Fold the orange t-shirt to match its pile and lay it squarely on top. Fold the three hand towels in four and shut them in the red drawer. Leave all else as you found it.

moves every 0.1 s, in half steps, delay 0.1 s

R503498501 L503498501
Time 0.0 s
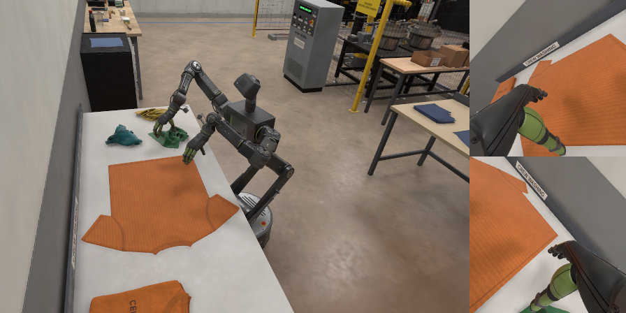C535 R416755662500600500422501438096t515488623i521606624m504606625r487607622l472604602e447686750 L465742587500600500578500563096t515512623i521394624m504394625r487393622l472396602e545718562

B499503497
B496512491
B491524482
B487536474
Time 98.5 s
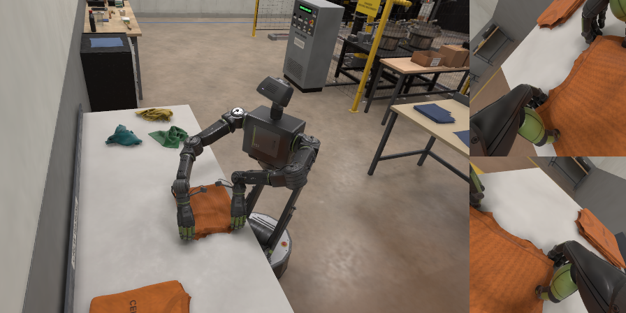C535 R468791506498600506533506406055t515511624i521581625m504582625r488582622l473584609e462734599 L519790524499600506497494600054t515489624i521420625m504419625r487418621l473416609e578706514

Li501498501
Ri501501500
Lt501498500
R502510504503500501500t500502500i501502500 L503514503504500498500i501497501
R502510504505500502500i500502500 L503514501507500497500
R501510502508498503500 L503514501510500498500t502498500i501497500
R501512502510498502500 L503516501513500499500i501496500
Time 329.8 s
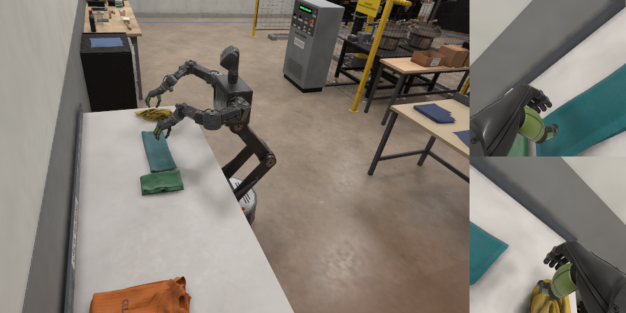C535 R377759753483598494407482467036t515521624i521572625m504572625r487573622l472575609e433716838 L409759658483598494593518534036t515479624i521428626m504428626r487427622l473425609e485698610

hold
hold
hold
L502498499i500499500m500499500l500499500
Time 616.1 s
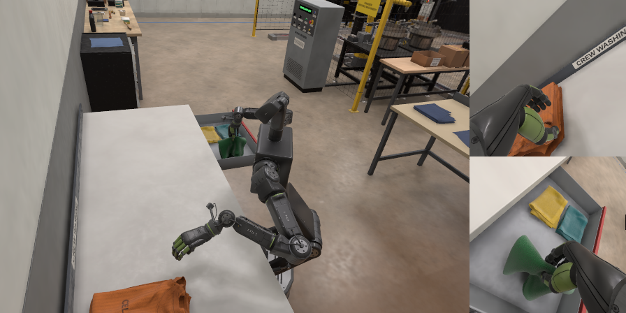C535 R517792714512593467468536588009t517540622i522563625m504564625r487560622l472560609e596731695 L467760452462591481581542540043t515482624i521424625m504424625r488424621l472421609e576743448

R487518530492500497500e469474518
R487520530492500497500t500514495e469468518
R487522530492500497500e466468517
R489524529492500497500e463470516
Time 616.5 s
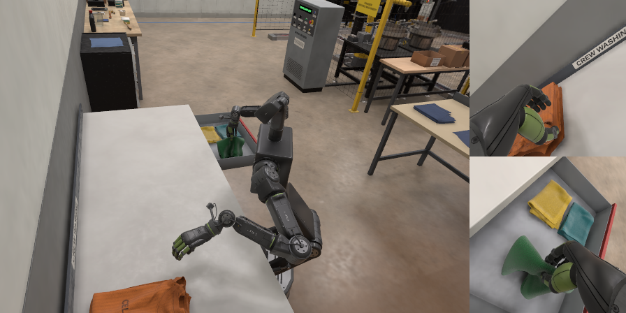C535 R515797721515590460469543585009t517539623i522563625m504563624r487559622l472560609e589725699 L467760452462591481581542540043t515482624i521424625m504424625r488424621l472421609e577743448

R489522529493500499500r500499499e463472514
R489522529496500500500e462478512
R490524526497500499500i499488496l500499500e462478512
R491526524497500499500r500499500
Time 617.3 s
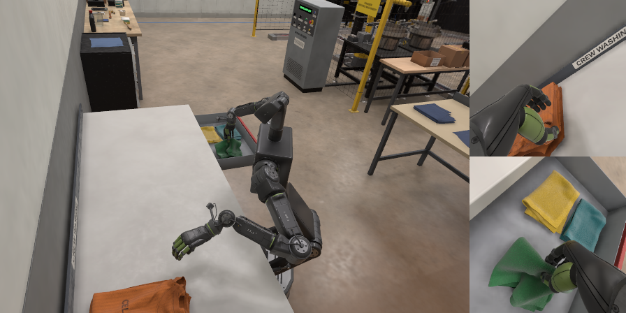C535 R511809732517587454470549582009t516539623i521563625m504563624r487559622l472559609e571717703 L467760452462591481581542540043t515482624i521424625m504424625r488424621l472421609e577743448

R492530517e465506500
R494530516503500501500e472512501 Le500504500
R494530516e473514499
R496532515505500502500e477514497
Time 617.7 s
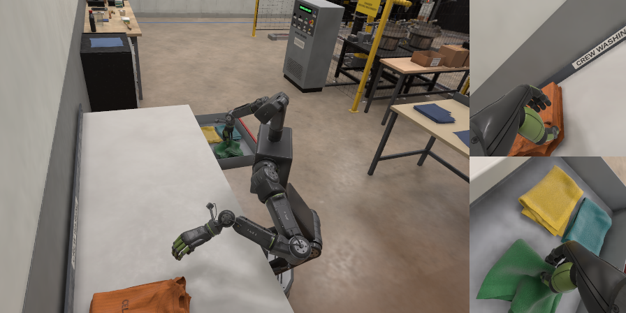C535 R510815736517587454470549582009t516539623i521562625m504563625r487558622l472559609e563718704 L467760452462591481581542540043t515482624i521424625m504424625r488424621l472421609e576743448

R492532512505500502500
R495526509505500502500
R496518506
R499510503
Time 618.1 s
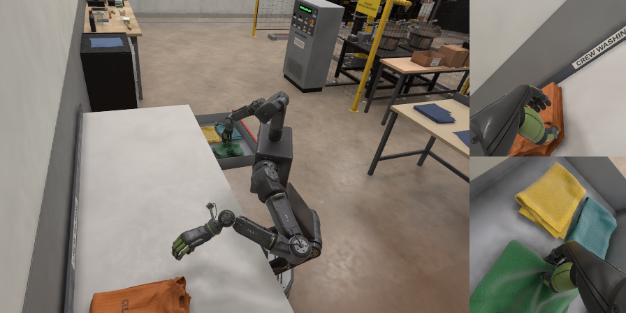C535 R508822738515589457470546583009t516539623i521563625m504563625r487558622l472559609e558721703 L467760452462591481581542540043t515482624i521424625m504424625r488424621l472421609e577743448

R500502500
hold
hold
R498500501504500500500
R499500503507500501500t500512495i499489497
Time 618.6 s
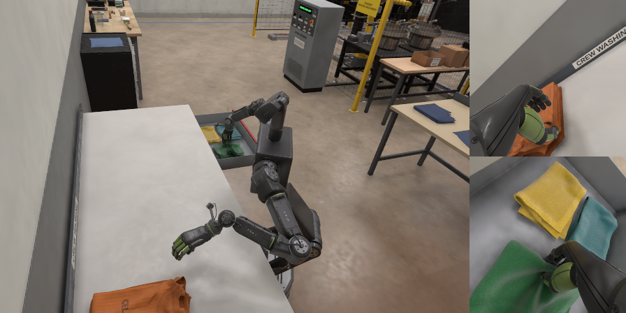C535 R508823739515589457470546584009t516539623i521563625m504563625r487558622l472559609e557721703 L467760452462591481581542540043t515482624i521424625m504424625r488424621l472421609e577743448

R499498503508500503500t500509497i499491498m500498499
R499498503508500503500t500507498i499491498
R497500503507500501500t500503499i500494498m500499500r500501500l500502500
R497500503507500501500t499494501i500500499m500502500r500506500l500507500
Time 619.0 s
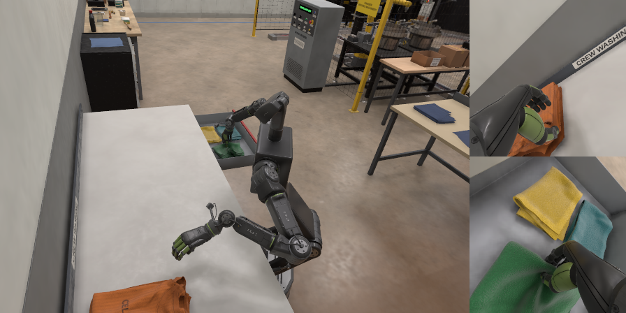C535 R508823740514592462469540586010t516539623i521563626m504564625r487558622l472559609e559721704 L467760452462591481581542540043t515482624i521424625m504424625r488424621l472421609e577743448

R497500503506500504500t499489501i500504499m500504500r500509500l500510500
R497498503508500503500t499489501
R499498503507500501500t499487500i500508500m500505500r500507500l500507500
R497498503507500501500t500489500i500505500m500504500r500505500l500505500
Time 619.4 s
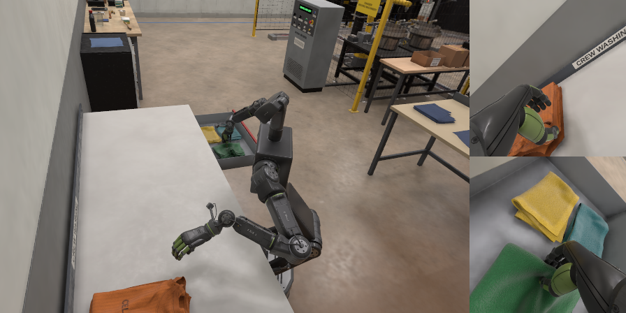C535 R508823741512594467468535588024t515528624i521567625m504567625r487567622l472569609e560720704 L467760452462591481581542540043t515482624i521424625m504424625r488424621l472421609e576743448

R497498503508500503500t500491500i500506500m500506500r500506500l500506500
R497498503508500503500i500505500m500506500r500506500l500506500
R499498503507500501500t500497500i500506500m500506500r500506500l500506500
R499498503507500501500t500496500i500506500m500506500r500506500l500506500
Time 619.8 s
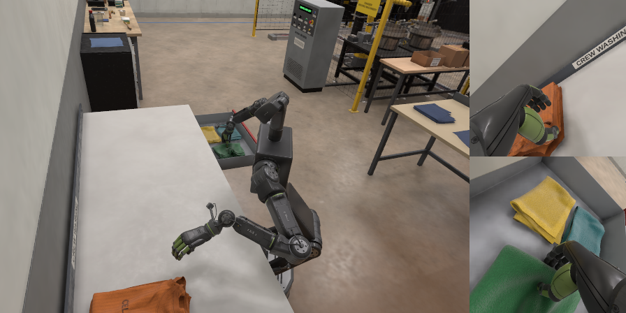C535 R507823742510596472467530590042t515518624i521574625m504575625r487575622l472577610e561720704 L467760452462591481581542540043t515482624i521424625m504424625r488424621l472421609e576743448

R497498503508500503500t500496500i500505500m500505500r500505500l500505500
R497498503508500503500t500496500r500504500l500504500
R499490503505500502500i500502500
R499478503505502502500t500498500i500502500m500502500r500502500l500502500
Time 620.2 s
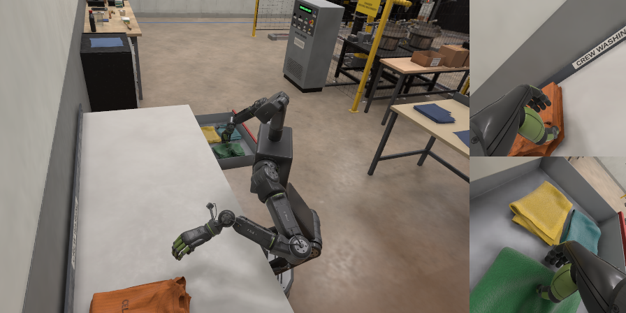C535 R507823743508597477467524591052t515513624i521580625m504580625r487581622l472583610e562720704 L467760452462591481581542540043t515482624i521424625m504424625r488424621l472421609e576743448

R499464503507502501500
R496454502508500503500
R498450501507500501500i500501500r500501500
R500450500505500502500
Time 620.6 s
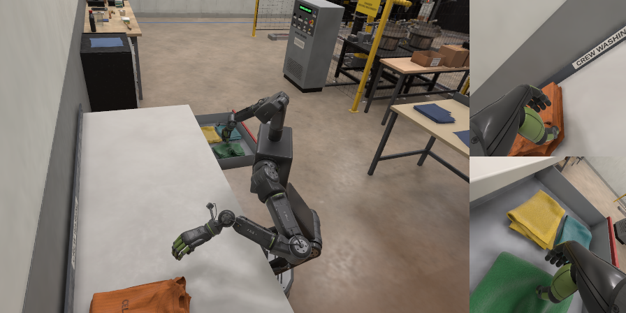C535 R507815744506598482467519593054t514512624i521582625m504582625r487582622l472585610e567718704 L467760452462591481581542540043t515482624i521424625m504424625r488424621l472421609e576743448

R502452499
R504452498
R503452497502500499500
R505452496
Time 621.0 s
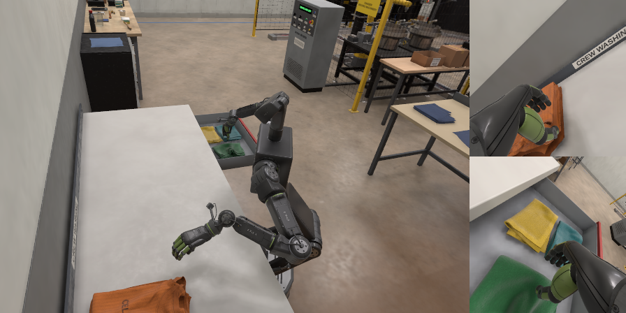C535 R507806744505599484467517593055t515512624i521582625m504582625r487583622l472585610e575716703 L467760452462591481581542540043t515482624i521424625m504424625r488424621l472421609e577743448

R507450495
R508452494501500502500
R508452492
R509454492502500499500
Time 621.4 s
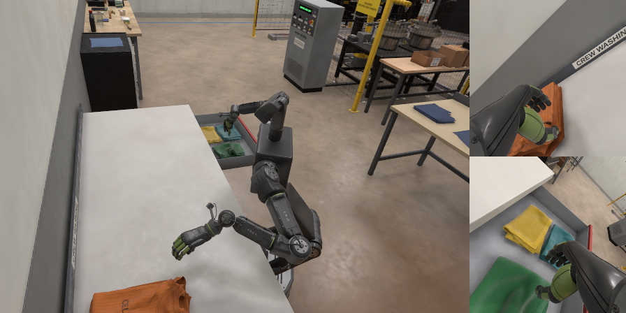C535 R509794743504599486467515593055t514512624i521582625m504582625r487583622l472585610e582715702 L467760452462591481581542540043t515482624i521424625m504424625r488424621l472421609e576743448

R507462490
R504472494
R501484497
R499494498500498500500
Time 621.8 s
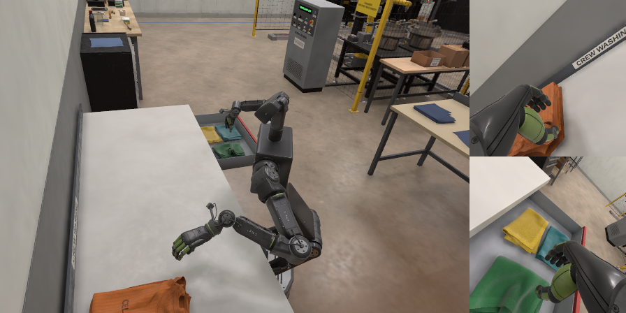C535 R511787742505599487467514593055t514512624i521582625m504582625r487583622l472585610e586715700 L467760452462591481581542540043t515482624i521424625m504424625r488424621l472421609e576743448

hold
R497500499500500500500
hold
Rt501502500i500499500r500499500l500499500
R497502493t500501500m500499500e501506497
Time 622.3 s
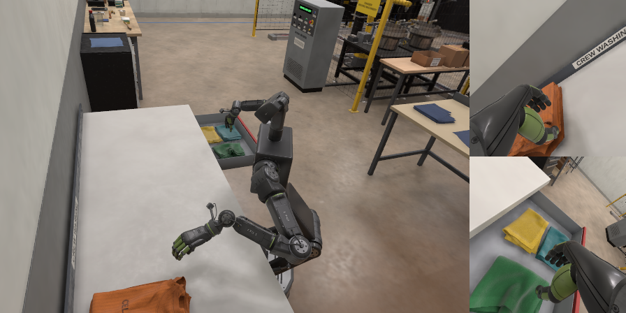C535 R511787742505599487466514593055t515512624i521582625m504582625r487583622l472585610e587715700 L467760452462591481581542540043t515482624i521424625m504424625r488424621l472421609e577743448

R494508485m500500501r500496500l500496500e499508498
R490512476500498500500t500506500i500497500m500499500
R487516471t500505500i500495500m500496500r500496500
R486520469i500495500m500495500r500497500l500497500
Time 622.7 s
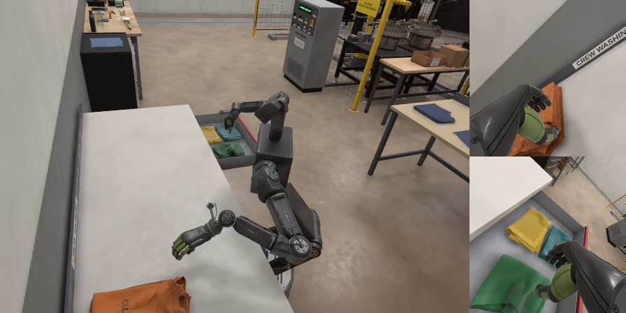C535 R510788739505599487466514593052t515514624i521581625m504582626r487580622l473581610e587716700 L467760452462591481581542540043t515482624i521424625m504424625r488424621l472421609e576743448

R486520469t500504500i500495500m500495500r500495500l500497500
R487520471497498499500t500503500i500496500m500495500l500497500
R488520473t500504500i500498500m500499500r500495500l500495500
R488522473i500496500m500496500l500497500
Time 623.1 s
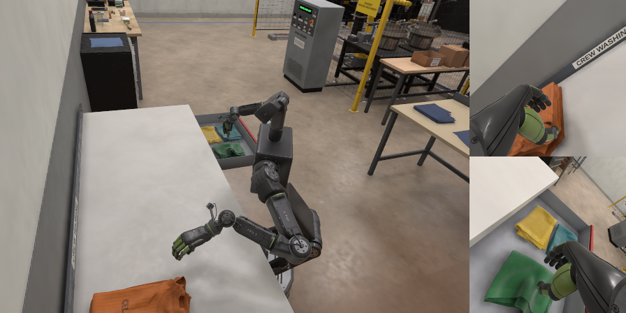C535 R507794732505599486465515592039t515520624i521574625m504575625r487574622l473577610e585716701 L467760452462591481581542540043t515482624i521424625m504424625r488424621l472421609e577743448

R489522474500498500500t500503500i500498500m500499500r500495500l500494500
R489524474t501509498i500494499m500496499
R487524475500498500500t500504500i500495500m500495500r500495500
R488524477r500497500l500497500
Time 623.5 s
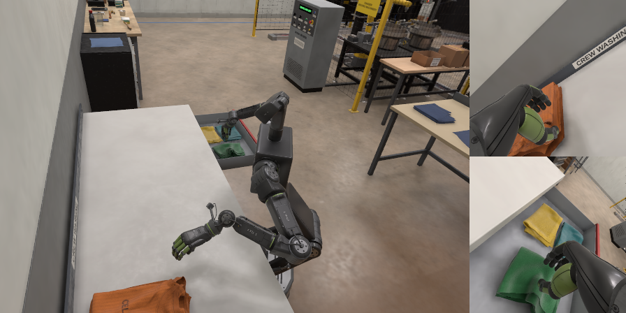C535 R506798727505599486464515592032t515524624i521571625m504573625r487569622l473572610e582716702 L467760452462591481581542540043t515482624i521424625m504424625r488424621l472421609e577743448

R489524479499498498500t499501501i500497500m500496500r500497500l500496500
R488526477500496500500i500497500m500496500
R487526475500494500500t500503500i500498500m500499500r500498500l500497500
R487528475500494500500t500503500i500498500m500497500
